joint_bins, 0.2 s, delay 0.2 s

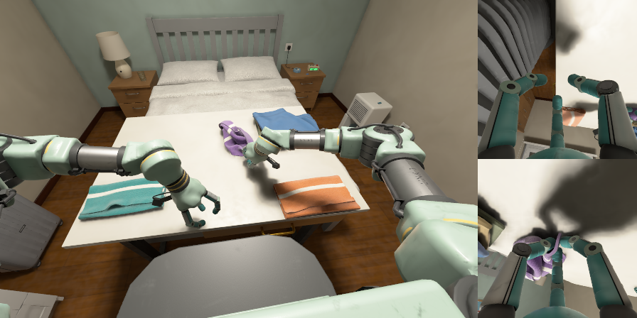R joints 76 34 -99 94 -148 64 130, 616 -131 854, 49 16 -86, -31 95 0, 8, tips 0 -11 147, 12 7 147, -10 6 147. L joints 87 35 -104 124 -112 71 100, 355 55 915, -14 -31 -94, 84 47 -28, 39, tips 0 28 146, 24 -14 146, -24 -14 146. Torso joints 399. Base. Head -8 48. Camera 105 -11 1432, 66 -9 -75, -14 -99 0

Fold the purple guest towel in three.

128 128 128 128 128 128 128 0 128 130 128 126 127 128 130 126 127 128 128 128 128 128 128 128 70 128 128 128 128 128 128 128 128 128 128 128 128 128 128 128
